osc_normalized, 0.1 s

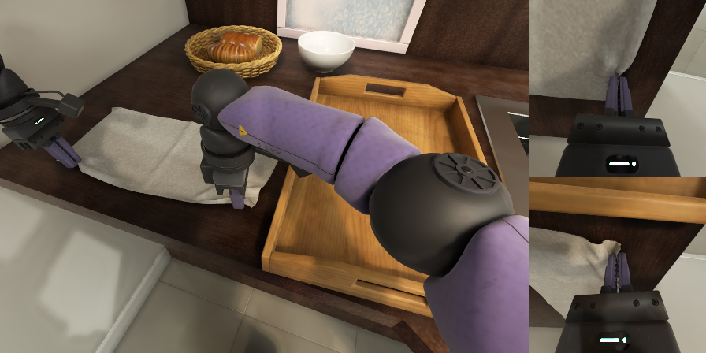R 353 153 13, 1 -3 -100, -96 -27 0, 2. L 332 474 15, 3 -24 -97, -100 -8 -1, 2. Camera 129 29 351, 63 22 -75, 34 -94 0

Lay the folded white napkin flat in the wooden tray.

[0.000, 0.000, 0.000, 0.000, 0.000, 0.000, 1.00, 0.000, 0.000, 0.000, 0.000, 0.000, 0.000, 1.00]
